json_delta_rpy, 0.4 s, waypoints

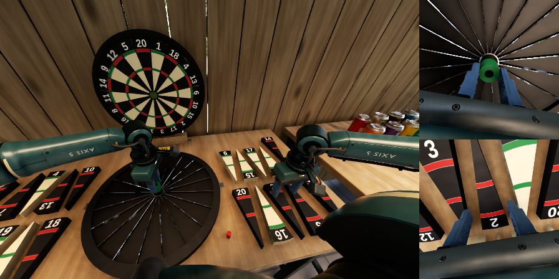R 284 -354 866, 0 -1 -100, 17 99 0, 57. L 458 44 863, 0 0 -100, -94 34 0, 30. Base. Camera 112 -30 1272, 76 -28 -58, -34 -94 0

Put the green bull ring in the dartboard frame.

{"right": {"position": {"x": 0.0, "y": 0.1, "z": 0.0}}, "left": {"position": {"x": -2.8, "y": -0.7, "z": -13.3}, "rotation": {"roll": -3.8, "pitch": -9.5, "yaw": 0.3}, "grip": 0.00}, "base": {"forward": -0.2, "left": 0.1, "turn_left": 0.0}}
